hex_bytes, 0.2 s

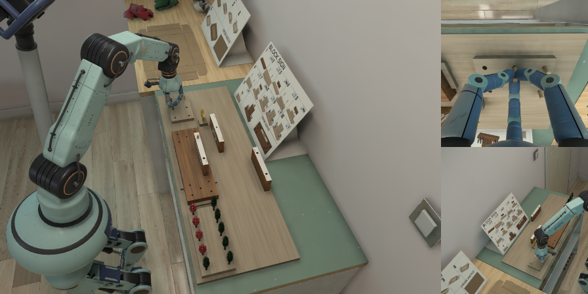R -184 967 1115, 0 100 0, 27 0 96, 3, tips 0 -9 146, 9 5 146, -8 5 146. Base. Camera 1033, 2 74 67, 100 -2 0

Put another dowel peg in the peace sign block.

7D77DA6F7800800800FFF8007DE81B82E81C82A7D081C829800800800
